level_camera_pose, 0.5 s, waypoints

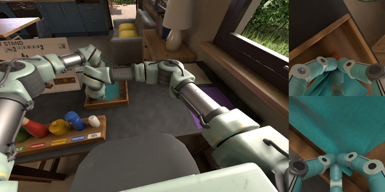R -273 445 405, -37 84 39, 0 42 -91, 2, tips 0 -10 147, 8 3 146, -8 3 146. L -305 447 616, -20 83 52, -7 -54 84, 2, tips 0 9 146, 7 -3 146, -9 -4 147. Base. Head -10 48. Camera 484, 0 75 66, 100 0 0
R432611351463584539500542409002t500500500i500500500m500500500 L424612404480583552493446584002t500500500i500500500m500500500 B500500500 E500500

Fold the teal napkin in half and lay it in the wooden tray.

R431612351463584539500542409000t500498500i500502500m500501500 L423612404480583552494446584000t500501500i501499500m501499499
